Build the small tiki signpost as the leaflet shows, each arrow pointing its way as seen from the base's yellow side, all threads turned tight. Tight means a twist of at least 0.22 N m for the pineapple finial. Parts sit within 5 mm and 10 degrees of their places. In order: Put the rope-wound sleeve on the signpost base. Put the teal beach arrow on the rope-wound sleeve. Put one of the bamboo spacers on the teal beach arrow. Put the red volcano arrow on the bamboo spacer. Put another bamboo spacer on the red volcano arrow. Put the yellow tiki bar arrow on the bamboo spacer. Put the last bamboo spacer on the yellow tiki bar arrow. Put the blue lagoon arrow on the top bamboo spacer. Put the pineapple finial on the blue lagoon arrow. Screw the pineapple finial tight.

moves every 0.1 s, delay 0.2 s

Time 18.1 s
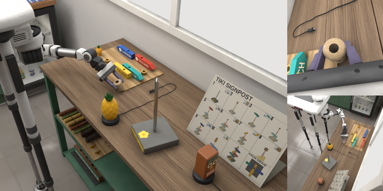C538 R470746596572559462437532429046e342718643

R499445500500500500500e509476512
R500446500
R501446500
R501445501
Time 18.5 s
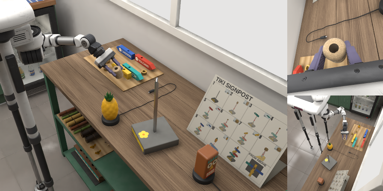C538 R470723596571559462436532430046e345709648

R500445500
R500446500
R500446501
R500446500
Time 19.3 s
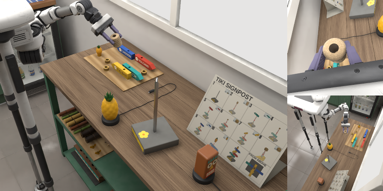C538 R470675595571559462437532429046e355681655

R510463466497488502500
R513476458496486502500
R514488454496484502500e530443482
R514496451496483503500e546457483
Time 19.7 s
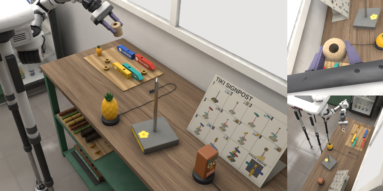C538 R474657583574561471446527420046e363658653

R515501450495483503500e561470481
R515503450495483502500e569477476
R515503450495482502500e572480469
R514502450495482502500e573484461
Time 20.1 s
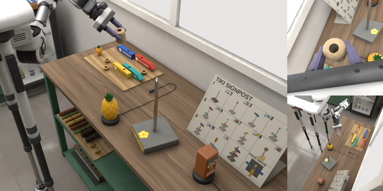C538 R479656564576563484464521409046e382638645

R513503449494483501500e572490454
R513503449494483500500e570497448
R513503449495483500500e566503441
R513503449495483501500e561510435
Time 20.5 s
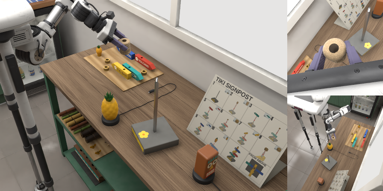C538 R486658540577564501492511401046e414631629

R513504449495483501500e550508433
R513504449495483500500e534499432
R511503452495484499500
R506501470497491499500
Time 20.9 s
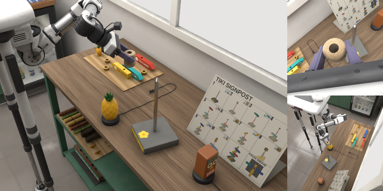C538 R492659518574565516518503402046e440634601

R502500490
hold
hold
R519502499500500500500
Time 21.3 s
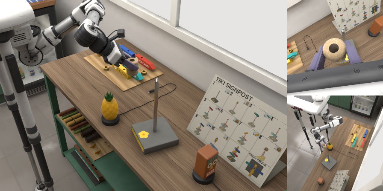C538 R495659508572565522530500405046e445632583

R538503499e511516495
R546504500e515524493
R545505501e511519493
R536504501
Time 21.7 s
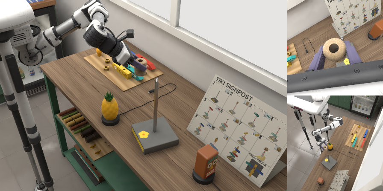C538 R505659508572566522530499405046e447635582

R526504500499501499500
R515508500
R505513500
R500519500
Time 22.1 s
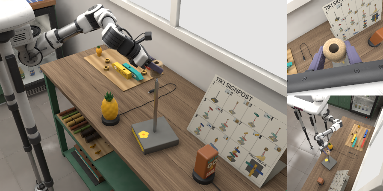C538 R519662508572566521530498405046e451641579

R499524500
R500532500
R500540500
R501547501
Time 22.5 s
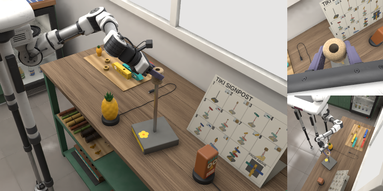C538 R520671508573565521529498404046e452645581

R500550501
R500551501
R501551501e505517501
R501551501
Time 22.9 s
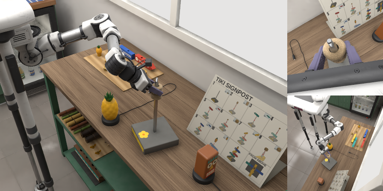C538 R520691507573565521529498404046e455653582

R500551501
R500553501
R500552501
R500551501
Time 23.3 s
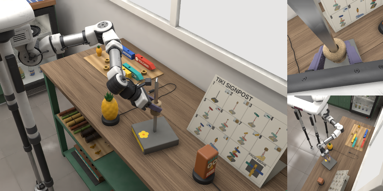C538 R520714508572566521530498404046e458662582

R501549501
R501539501
R500526501
R500512501
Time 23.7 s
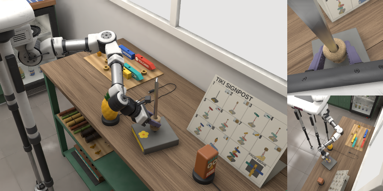C538 R521735508572566521530498405046e460674580

hold
hold
R500504501500500501523
hold
hold
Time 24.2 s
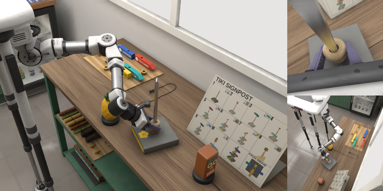C538 R521739508573565521530498404046e460677579

hold
hold
hold
R491491497
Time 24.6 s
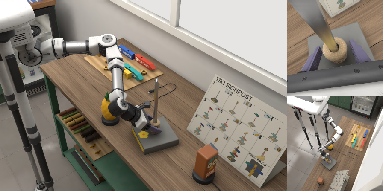C538 R521740508573565521530498404069e460678580

R475478491
R465469496500497499500e499481499
R466470509500491500500e498480503
R476476524500486501500e497481506
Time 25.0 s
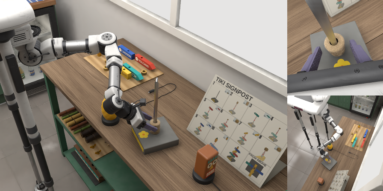C538 R513734506572566521530498405069e460675580

R489483536500483501500e495475508
R496487542500482501472e493472511
R497489543500481501500e492472512
R497490543500481501500e492477512
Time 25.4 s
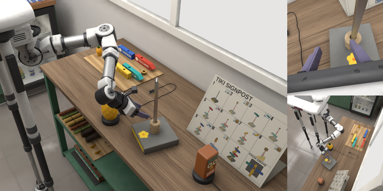C538 R505725517566566536549498413069e458666582

R498490543500481501500e493487514
R497491542500481501500e493493518
R497492542500481501500e494498518
R497494542500481501500e492492517
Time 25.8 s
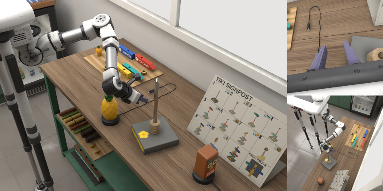C538 R503720536553567552571498430041e455656589

R497496541499481501500e491486513
R496498541499481500500e491489514
R496500540500481500500
R496503540500482501500
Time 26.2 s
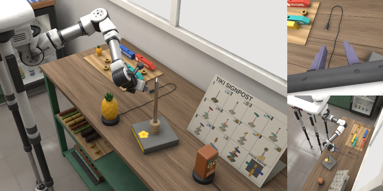C538 R502718554535568564588498453041e451653596

R497505540499482501500
R496507540499482501500e493500515
R496509540500482500500e492492510
R496510539500481500500
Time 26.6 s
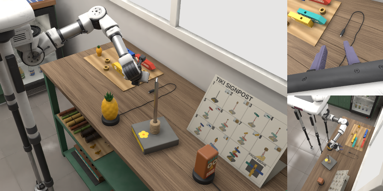C538 R500720572515570570598499480041e448653604

R496511539499481500500
R496514539499482500500
R496516539499482500500
R496516538499482500500e496502508
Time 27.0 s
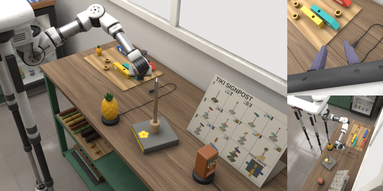C538 R499723587498570571600499505041e445653609

R496517538499482500500e497500505
R497518538500482500500e497510509
R497519538499481500500
R497519537499481500500
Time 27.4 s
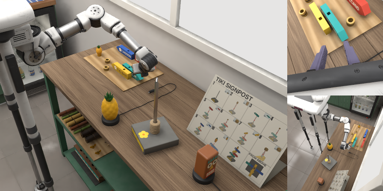C538 R497732606476571566594499535041e443655614

R496518537499482500500
R497514529500487499500
R499507514500494499500
R500501502
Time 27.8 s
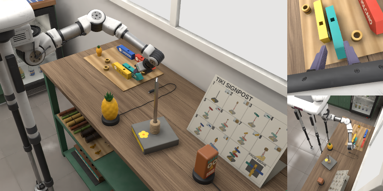C538 R495740623459572555580500560041e442663619

hold
hold
R497515503
R495528506
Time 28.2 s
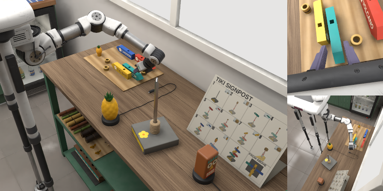C538 R495740624458573554578500562041e442665620

R494529507
R495522506
R497512503
hold
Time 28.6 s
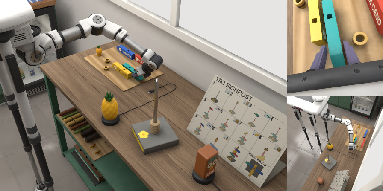C538 R493751627458573554578500562041e442670621

hold
R500500500501499500460
hold
R500500500500500500500
hold
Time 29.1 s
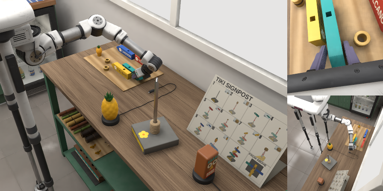C538 R493752627457572554578499562041e442671621

hold
hold
R500496500
R501477500
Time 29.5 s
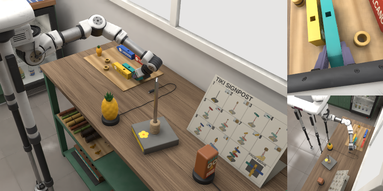C538 R493752627457572554578499562028e442671621

R501457499500502500500
R503448494500507500500
R505451489500512500500
R506460486500516500500
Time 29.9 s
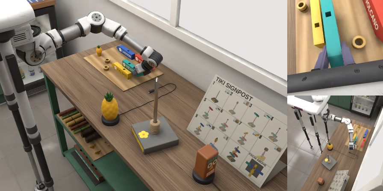C538 R493743627458573555579499561028e440665622

R507470485500518501500
R508477485500519501500
R508481484500519500500
R508484484500518500500
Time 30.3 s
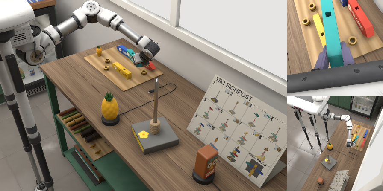C538 R495725622472572563591499542028e436652621

R508486483500518500500
R508487483500518500500
R508488483500518500500e494494503
R508488483500518500500e494501507
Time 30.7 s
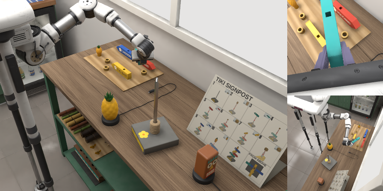C538 R499718614491572568599499514028e434645620

R508488483500518500500e494500507
R508488483500519500500e494503509
R508488483500519500500e494504509
R508488482500518500500e494503507
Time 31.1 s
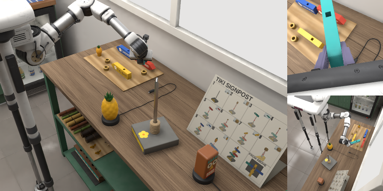C538 R502713607510572568599499486028e431643622

R508488482500518500500e495507509
R507488481500519500500e494505509
R507488481500519500500e495507509
R507488481500518500500e496510509
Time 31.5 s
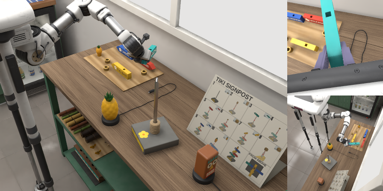C538 R506707599529572563591499459028e429645626

R508488481500518499500e495506508
R508488481500519499500e495506507
R507488481500519500500e496512509
R506488481500518500500e496511508
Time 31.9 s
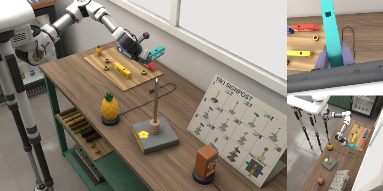C538 R509702590546572552576499435028e427648629

R507488481500518500500
R507488480500519500500
R506487479500519500500
R506488480500519499500
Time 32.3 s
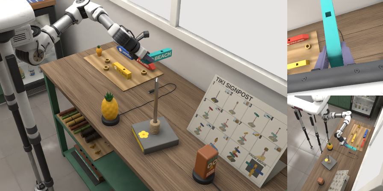C538 R512697582559572538554500416028e425652632

R506488480500519499500
R506488480500519500500
R505487479500518500500
R505487480500518500500
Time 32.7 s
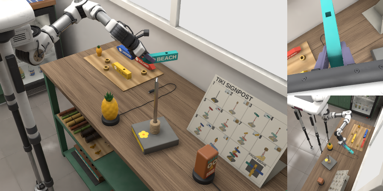C538 R514691573567571519527500404028e423652634

R505488480500519500500
R505488480499519500500
R504488479499519500500
R504488479500519500500
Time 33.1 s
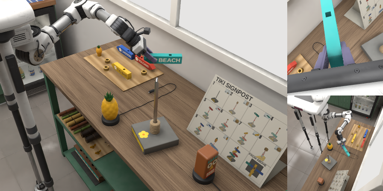C538 R517686563570572500499501400028e422654635

R504488479500519499500
R504487479499519499500
R503488480500518500500
R503488480500518500500
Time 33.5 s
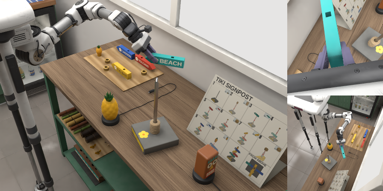C538 R518681556567572483474501403028e424657635

R503488480500519500500
R503488480500519500500
R502488480500519500500
R502488480499519500500
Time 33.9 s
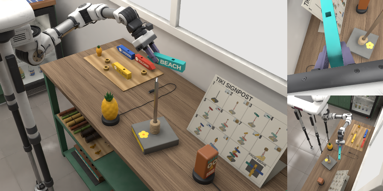C538 R520675546558572462445501416028e429660632

R502487480499518499500
R502488481500518499500
R502488481500519500500
R502488481500519500500
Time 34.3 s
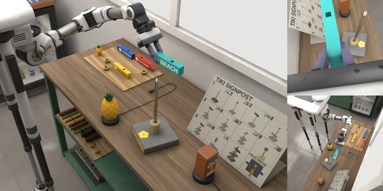C538 R521669537546571447424501435028e436663627

R502488482500517500500
R501493489500510500500
hold
R500499500499501499500
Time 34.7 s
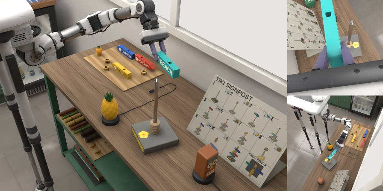C538 R522664529529572437409501459028e443664617

hold
R500500500500500500500
R497501499
R484502494
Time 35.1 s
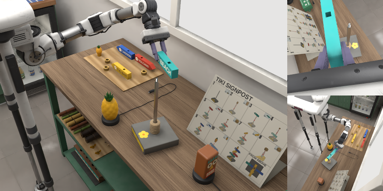C538 R522663528528571435407501462028e444665616

R472503489499500500500
R472503488
R480504491499501500500
R490509495
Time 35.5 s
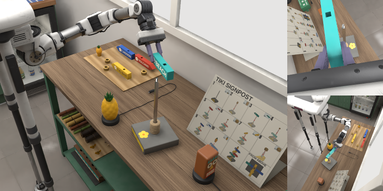C538 R517664526528571436408501462028e442665619

R498513499
R500518500
R500522500e500515503
R500529500e498520506
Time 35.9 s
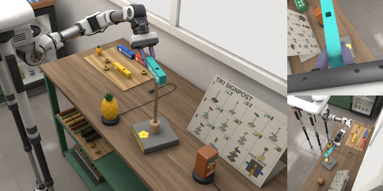C538 R510668523527571435407501463028e441667621

R500536500e498522505
R500543500
R500547500
R500547500
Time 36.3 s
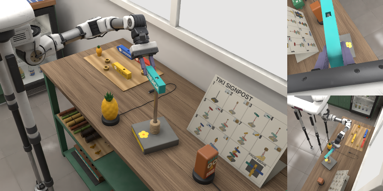C538 R510681523527571435407501463028e440675624

R500549500
R500549500
R500548500
R500548500
